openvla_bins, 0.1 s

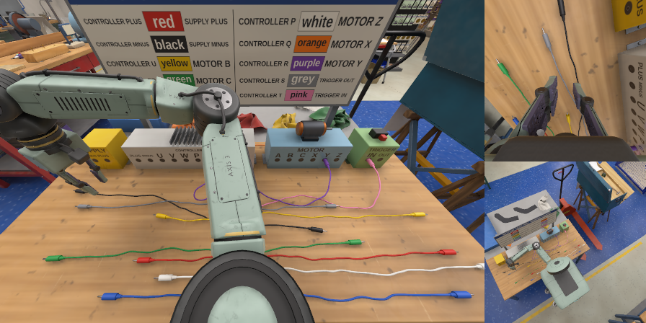R -412 58 448, -1 69 72, 34 -68 65, 28. Base. Head 0 46. Camera 478, 0 -69 -72

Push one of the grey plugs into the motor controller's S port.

114 134 128 129 118 118 59 128 128 128 128 128
